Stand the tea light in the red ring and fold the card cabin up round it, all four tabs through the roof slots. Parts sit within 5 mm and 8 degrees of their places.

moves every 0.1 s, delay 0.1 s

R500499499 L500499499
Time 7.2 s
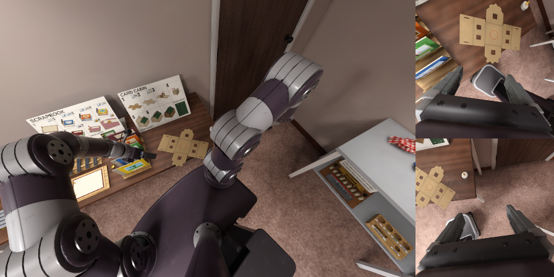C561 R562658357477590536587502550094e546548311 L423671319532591526592477467094e421560269 E456561

B498499496
B494498487
B489497475
B483495462
B478494451
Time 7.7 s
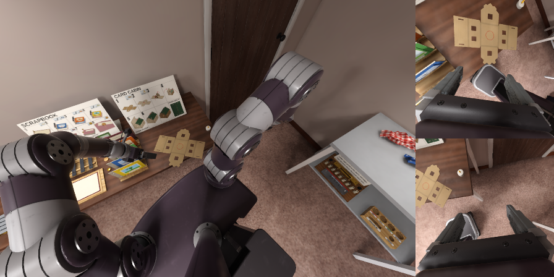C561 R563658357477591536587502550094e547548311 L424671319533591526592476467094e423560269 E456561

B473493441
B470492433
B468491428
B466492425
B465492423
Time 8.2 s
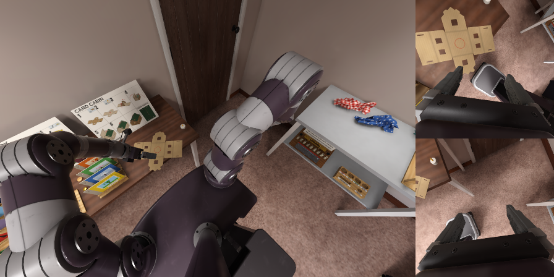C561 R562658357477590536587502550094e546548311 L423671319532591526592477467094e421560269 E456561

B466492425
B468492429
B471492434
B475493442
B479494452
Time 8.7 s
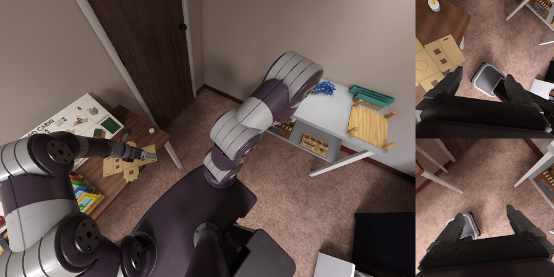C561 R562658357476590536586503550094e545548312 L423670319532591526592477467094e420560270 E456561

B484495464
B489497476
B495499489
hold
hold
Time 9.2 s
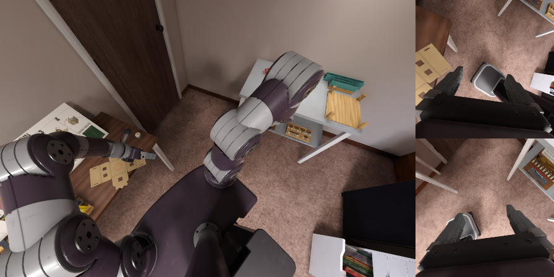C561 R562657357477590536586502550094e545548312 L423670320532591526592477467094e421560270 E456561

hold
hold
hold
R500499498
hold
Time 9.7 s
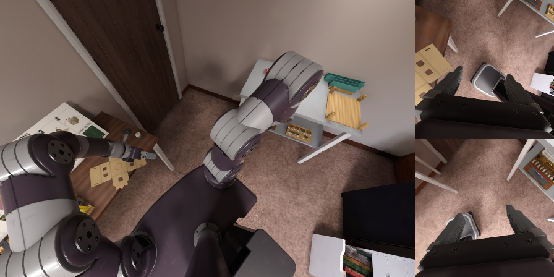C561 R562658357477590536587502550094e546548312 L423671319532591526592477467094e421560270 E456561

hold
L499500499
hold
R500503499e500504500 L500503499e500504500
R500510499e500511500 L500510499e500511500
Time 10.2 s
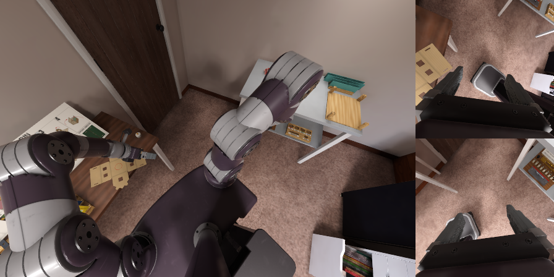C561 R562658357477590536587502550094e546548312 L423671320532591526592477467094e421560270 E456561

R499518499e501519501 L500518499e500519500
R499524499e502523501 L500524499e500523501
R500526499e502525502 L500526499e499525502
R500523499e501524500 L500524499e500524501
R500518499e499521499 L499519499e501521499
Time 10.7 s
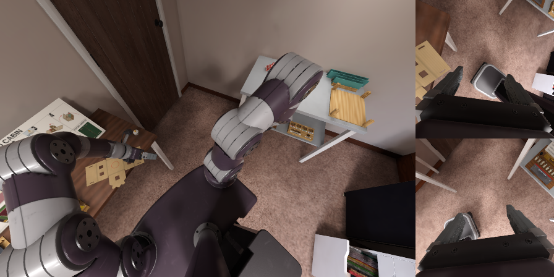C561 R562659357477590536587502550094e547549312 L423672319533591526592476467094e421561270 E456561

R500512498e497516497 L499512498e501515497
hold
L500500499
hold
hold
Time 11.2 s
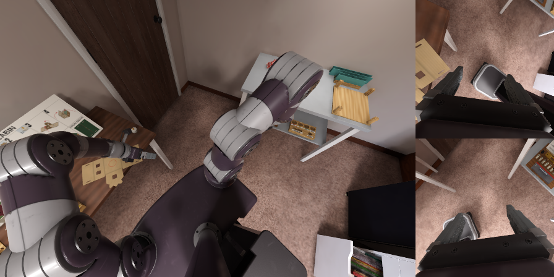C561 R562658357477590536587502550094e546548312 L423671320532591526592477467094e422560270 E456561

hold
R499499499 E504500
E523498
E554495
E589492
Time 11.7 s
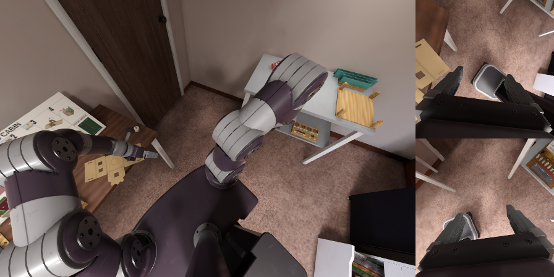C561 R572658351480590538590502543094e552549307 L431671326535591523589477460094e425560276 E461561

E614490
E624490
E616490
E591492
E555495
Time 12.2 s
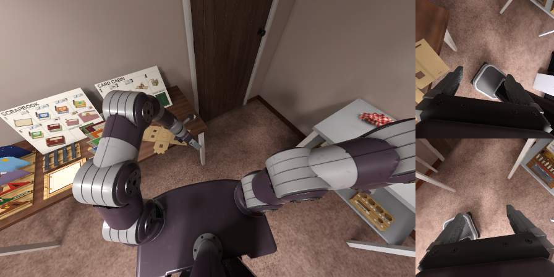C558 R627659291504590543599502485094e586550266 L495672349542591500551477417094e463561311 E495558

hold
hold
hold
hold
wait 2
R485495524498495500464 L484504505503503503460
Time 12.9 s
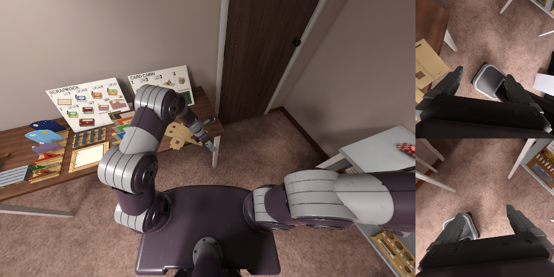C557 R632659279508590542597502476094e589550258 L506672349541591496543477413094e470561314 E500557

R471492550496491499500 L470508511506507506460
R464490561495488498500 L463511514509511509463
R462491560495487498500 L463511514510514510500
R463492559496486497500 L465510513511518511500
R464494558498486497500 L467509512512521512500
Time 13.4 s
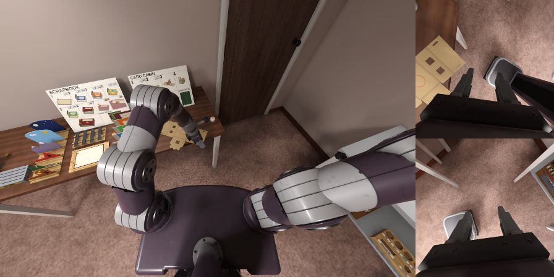C557 R617656305504594535600498494058e578544273 L491677355529596502528494404050e465563316 E500557

R463495559500487496500 L469508512513523513500
R461496559501488495500 L471507511512523513500
R460497558502489495500 L472507510511524512500
R460498558503491495500 L474507509511524512500
R459499558504492496500 L476506509511524511500
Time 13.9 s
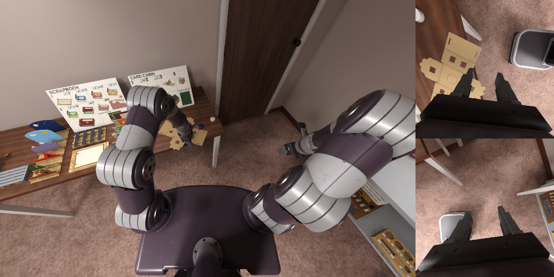C557 R597655337505594534598489516058e569543289 L475681362512598515484517403050e462565318 E500557

R458501558505494496500 L478505509510525511500
R458503558507496497500 L479504508510525511500
R457504557508497497500 L479504508509524511500
R456506556509499498500 L479504508509524511500
R454508555510501499500 L480504508510525510500
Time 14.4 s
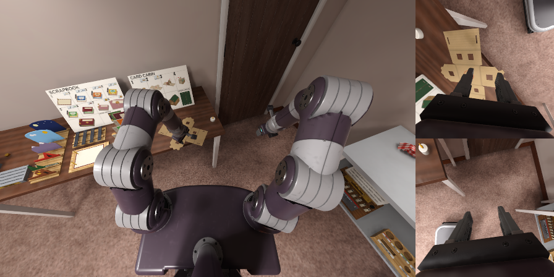C557 R575657367508590543595480523058e559550306 L464684367503596530439525425050e459567318 E500557

R453511554511502500500 L480504508510525510500
R452513552512503502500 L481504507509525509500
R452516550513505503500 L482503508509525509500
R451518548514505504500 L483503508510525509500
R450522545515506505500 L484503508511524510500
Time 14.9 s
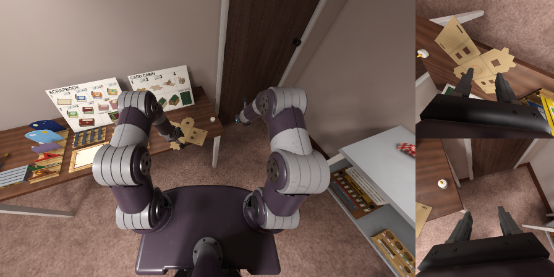C557 R550666395511580559597478512058e545569317 L454687371505589545408522466050e451571320 E500557

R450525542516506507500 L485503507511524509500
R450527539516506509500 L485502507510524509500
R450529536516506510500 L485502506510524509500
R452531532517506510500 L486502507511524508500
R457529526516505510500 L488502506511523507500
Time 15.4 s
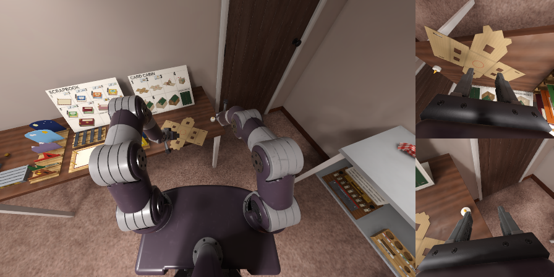C557 R523681417509563577600491496058e531601323 L446689376514581557401507514050e441577320 E500557

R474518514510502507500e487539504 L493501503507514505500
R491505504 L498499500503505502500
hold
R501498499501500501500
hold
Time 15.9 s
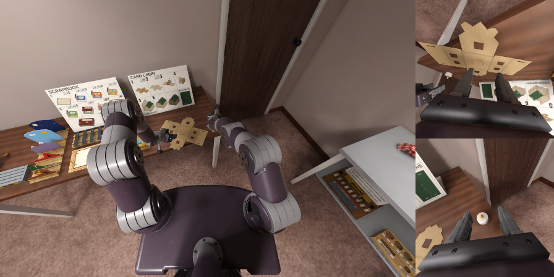C557 R514687422507554584600500492058e527610324 L443689377521577561405500532050e437578320 E500557

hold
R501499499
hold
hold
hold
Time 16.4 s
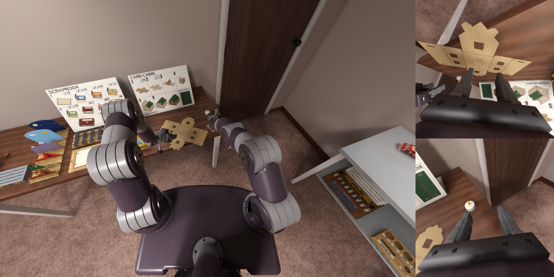C557 R514687422507554584600500492058e528610324 L444689377521577561405500532050e437578320 E500557

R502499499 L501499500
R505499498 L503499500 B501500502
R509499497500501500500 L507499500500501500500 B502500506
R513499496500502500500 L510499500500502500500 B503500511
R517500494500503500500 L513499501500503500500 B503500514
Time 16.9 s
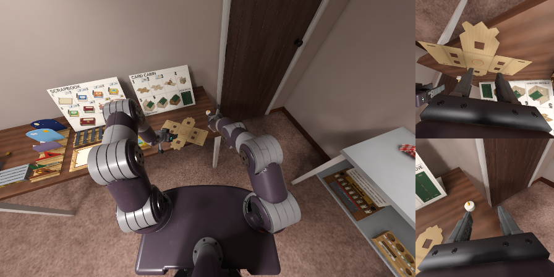C557 R517687421508554584600500491058e529610323 L446689377521577560406500533050e439579320 E500557

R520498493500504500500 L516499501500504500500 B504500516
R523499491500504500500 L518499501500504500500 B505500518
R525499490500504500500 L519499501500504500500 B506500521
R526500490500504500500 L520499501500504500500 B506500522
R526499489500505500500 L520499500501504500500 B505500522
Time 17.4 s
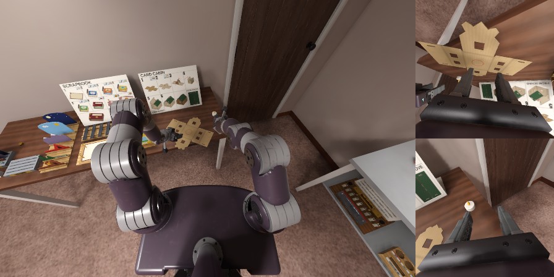C557 R529687417514554583599500484058e534607321 L455689378526577558408500540050e444579322 E500557

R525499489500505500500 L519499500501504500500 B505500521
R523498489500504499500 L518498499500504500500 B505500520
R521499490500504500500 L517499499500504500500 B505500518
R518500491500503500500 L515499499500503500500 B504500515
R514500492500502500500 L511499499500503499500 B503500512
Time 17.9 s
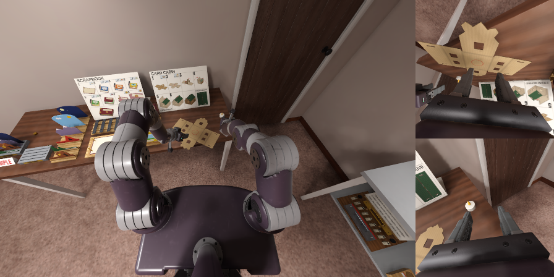C557 R541687412520554582597500476058e539605318 L464689379529577557411500546050e449579322 E500557

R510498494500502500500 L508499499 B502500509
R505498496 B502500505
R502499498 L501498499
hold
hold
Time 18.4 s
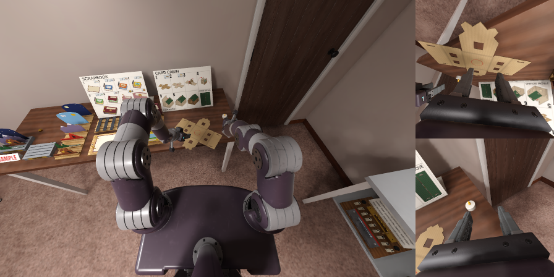C557 R544687411521554581597500475058e540605317 L466689379531577556412501548050e450579323 E500557

hold
R496501511501498500500 L501512502
R492504524501496500500 L501525505
R490506529501496500500 L501532507
R489504529501496500500 L502530506500499500500
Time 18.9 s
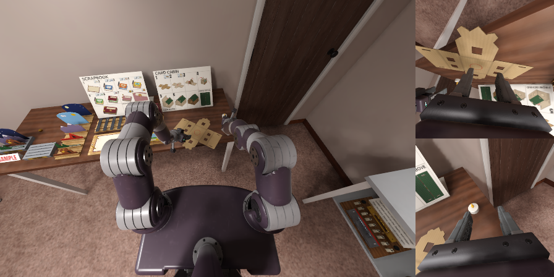C557 R541689419518554583598500479058e539610322 L467698381531577556412501548050e450587326 E500557

R489503528501495500500 L502525503
R490504527502495500500 L501520501
R491509524502495500500 L501513500
R492514520502495500500 L501507499
R495521514501495500500
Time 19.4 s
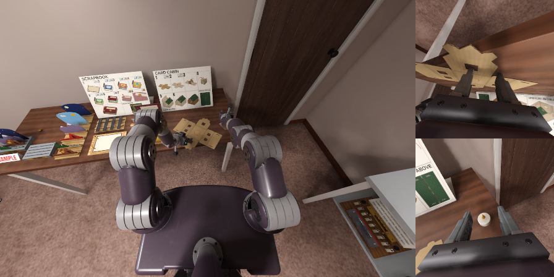C557 R536694433511552585599500487058e538622329 L467708382531576557412501547050e450596328 E500557

R498525508501496500500
R499524506502496500500
R499520505502496500500
R500512503e502515503
hold
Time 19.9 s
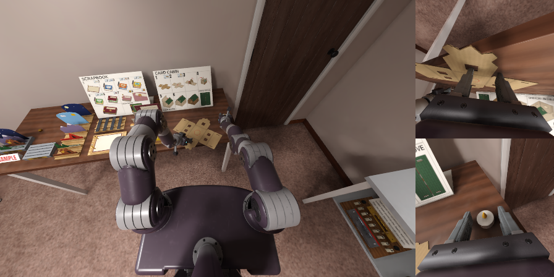C557 R535705437506550586600500493058e540637330 L467707382531577557412501547050e450596328 E500557

hold
hold
hold
hold
R500499498
hold
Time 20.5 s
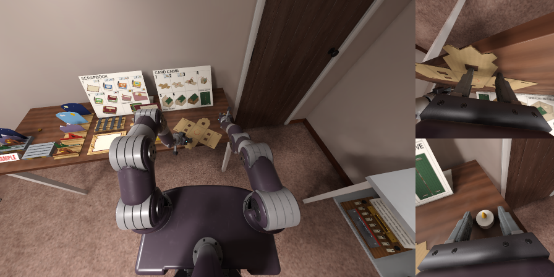C557 R535704437506550586600500493058e540636330 L467706382531576557412501547050e450596329 E500557

hold
hold
R501499499500500500476 L500501500500500500482
hold
hold
hold
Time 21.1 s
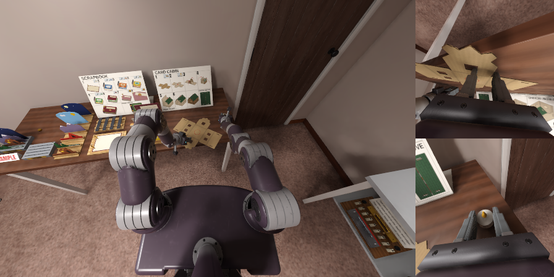C557 R535704437506550586600500493037e540636330 L467706382531576557412501547035e450596329 E500557

hold
L501501499500500500496
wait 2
R500497498 L508500496500497500500
R499495497 L516500492500493500500
R499494496 L523500490499490500500
R500494496500501500500 L527500488499489500500
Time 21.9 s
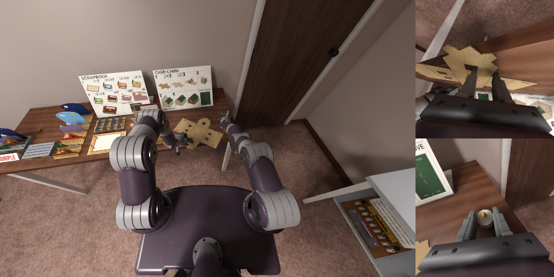C557 R535703437506550586600500493037e540634330 L471706380527576559409501540035e457595327 E500557

R499494496 L530500487500487500500
R499495496 L532500487500486500500
R499494496500501500500 L534500486500486500500
R499494496 L535500487500486500500
R499495496 L534500488500486500500
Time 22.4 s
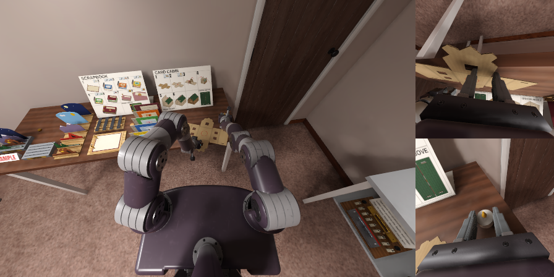C557 R534700435507550586600500492037e538630329 L488706374511576564401500516035e478594321 E500557

R499495497 L533499489500486500500
R498495497500501500500 L531499490500487500500
R498494496 L529499491500488499500
R499494496 L524499492500489499500
R499494496 L519498494500491500500
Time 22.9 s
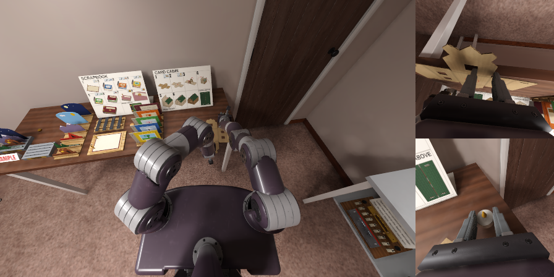C557 R533698434508550586600500491037e538627329 L505707369495577564400501492035e497595315 E500557

R499495496500501500500 L511499496500495500500
R498495497 L504499498500499500513
hold
R499498498
R500499498
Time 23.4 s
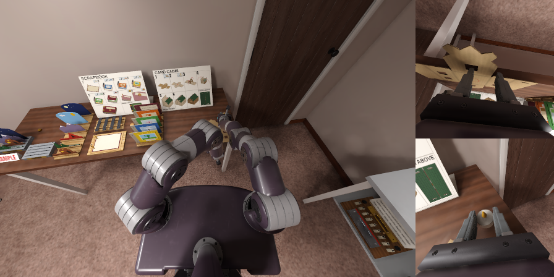C557 R533696433509550586599500490037e537625329 L509706367491577564401500486048e500596314 E500557

L499498499
L499491498
L499484496501502501500
L499484495504515511500
L498489494508528521500
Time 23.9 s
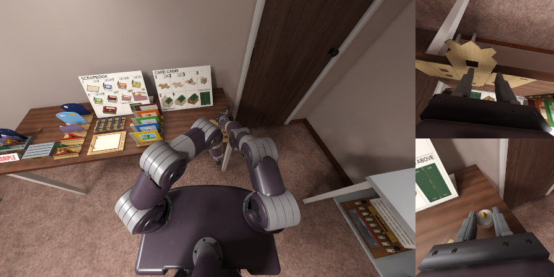C557 R533697433509550586599500490037e537625329 L509702367492576565401498490048e500592312 E500557

L498492494510534526500
L499493493511535527472
L499494493513535527500
R498499496500501500500 L499495492514535526500
R491498481500504500500 L499495491516534526500
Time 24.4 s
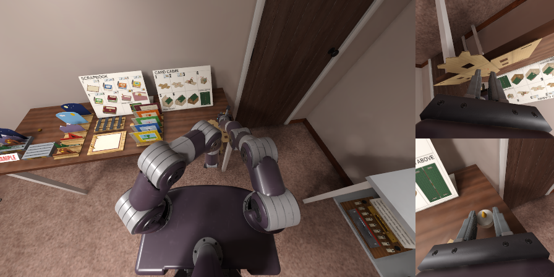C557 R533697433509550586599500490037e537624329 L508698363506560580426449543020e499595311 E500557

R483498464500508500500 L499495491518533526500
R479498456500511500500 L499495490520532526500
R479499455500512500500 L498496489522531525500
R479499455500511500500 L499498488524529524500
R479500455500511499500 L499499487527528524500
